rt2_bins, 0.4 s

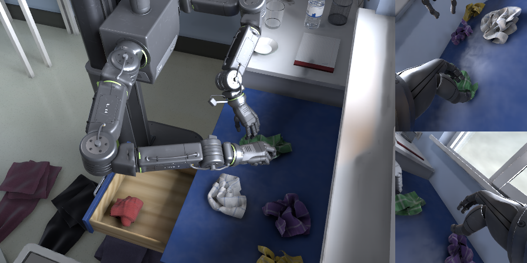R 545 -291 261, 39 27 -88, 73 50 47, 36, tips 13 15 104, 20 63 105, 5 64 105, -8 34 55, -18 33 50. L 450 -131 163, 1 0 -100, -84 54 -1, 32, tips 13 -17 105, 18 -61 105, 3 -63 105, -10 -62 102, -23 -64 92. Base. Camera 606 -992 1217, -23 60 -77, 95 32 -3

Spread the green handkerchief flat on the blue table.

0 128 128 128 128 128 128 142 128 128 128 128 128 128 128 128 128 128 128 128 128 128 128 129 126 128 127 130 83 157 129 127 128 128 128 128 128 130 128 128 128 128 128 128 128 128 128 128
